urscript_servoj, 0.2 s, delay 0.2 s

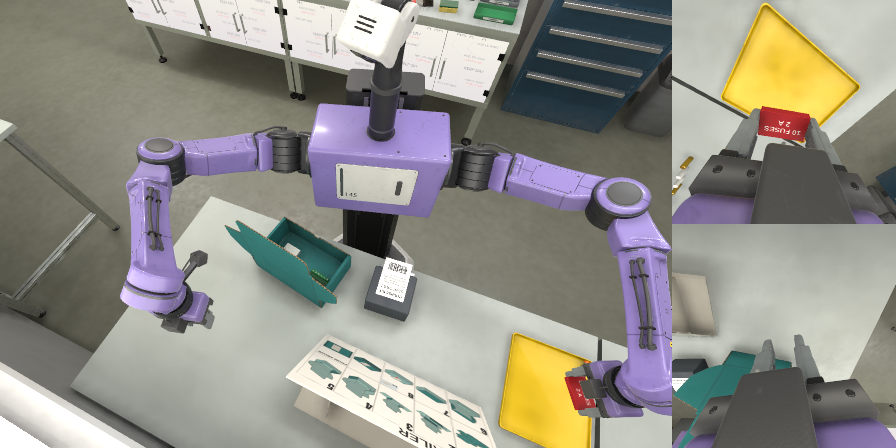R joints 125 58 69 91 -29 -124 74, 517 -339 245, 0 -2 -100, 0 -100 2, 30. L joints 127 64 45 77 -41 -100 -44, 534 491 128, 0 0 -100, -99 -16 0, 64. Torso joints 699. Base. Camera 665 -8 958, -50 -9 -86, -14 99 -2
servoj([2.1896, 1.0198, 1.2078, 1.5844, -0.5103, -2.1718, 1.2939]) # right
rq_move(174) # right
servoj([2.2154, 1.1123, 0.7879, 1.3388, -0.7190, -1.7527, -0.7729]) # left
rq_move(81) # left
set_torso([0.699])
set_base([0.000, 0.000, 0.0000])

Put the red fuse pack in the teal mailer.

servoj([2.1978, 1.0350, 1.2072, 1.6012, -0.5095, -2.1754, 1.2991]) # right
servoj([2.2300, 1.1239, 0.7859, 1.3583, -0.7253, -1.7581, -0.7609]) # left
rq_move(102) # left
set_base([-0.029, 0.001, -0.0753])
